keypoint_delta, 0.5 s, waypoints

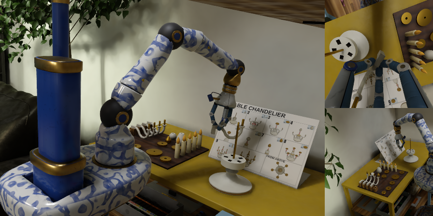R 268 377 1244, -17 98 -5, -2 5 100, 9, tips 0 -18 147, 8 6 144, -8 5 144. Base. Camera 582, 2 25 97, 100 -7 0

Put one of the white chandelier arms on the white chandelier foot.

R602506416517501500509501482t500517491i499490497m501490497 B500500500
